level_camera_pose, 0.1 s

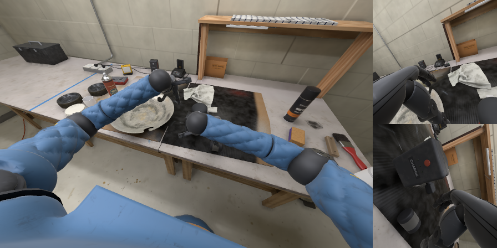R 143 448 348, 52 85 -11, 21 0 98, 75, tips 17 1 124, 28 93 124, 6 93 125, -13 40 67. L -50 345 538, 22 93 31, 23 26 -94, 88, tips 17 6 124, 28 -99 125, 6 -99 125, -13 -40 66. Camera 561, 0 73 69, 100 0 0
R536612337552585489521500598075t500500500i500500500m500500500r500500500 L487586384522593531523526406088t500500500i500500500m500500500r500500500

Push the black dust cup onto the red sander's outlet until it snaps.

R536617337552585489520500598069t500504500i499495500m500496500 Lr500501500
